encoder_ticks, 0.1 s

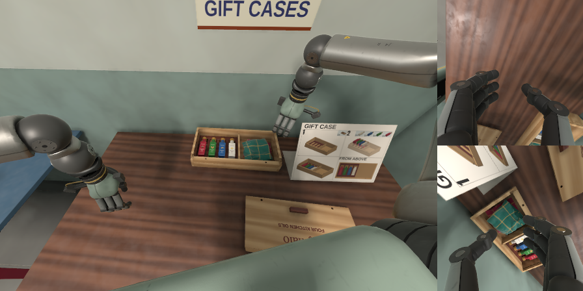R joints 116 54 -122 90 -77 16 -11, 559 -392 1066, 2 4 -100, -71 70 1, 46, tips 0 -33 145, 23 31 147, 0 31 146, -23 31 147. L joints 113 55 -120 129 -73 3 -19, 408 263 1011, 0 -1 -100, 100 0 0, 39, tips 0 30 145, 23 -28 147, 0 -27 147, -23 -28 146. Torso joints 818. Base. Head -12 50. Camera 131 -17 1540, 63 -13 -77, -21 -98 0
3371,2660,656,3073,1174,2231,1919,46,0,-33,145,23,31,147,0,31,146,-23,31,147,3328,2677,680,3515,1218,2081,1828,39,0,30,145,23,-28,147,0,-27,147,-23,-28,146,818,0,0,2048,1911,2616

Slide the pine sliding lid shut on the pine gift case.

3386,2665,645,3088,1170,2237,2106,46,0,-33,145,23,31,147,0,31,146,-23,31,147,3329,2677,680,3515,1217,2082,1828,40,0,30,145,23,-28,147,0,-28,146,-23,-27,146,817,0,0,2048,1911,2616
